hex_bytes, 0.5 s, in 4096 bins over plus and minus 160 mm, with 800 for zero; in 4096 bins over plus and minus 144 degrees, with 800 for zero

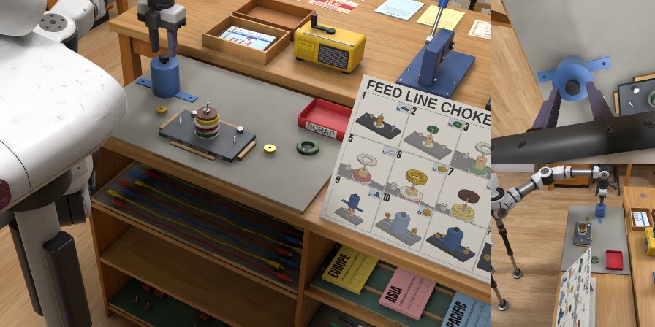R -187 798 1456, 0 100 1, 86 1 -51, 40. Base. Camera 929, 1 62 78, 100 -2 0

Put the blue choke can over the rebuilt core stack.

8018058C9800800800E83800800800
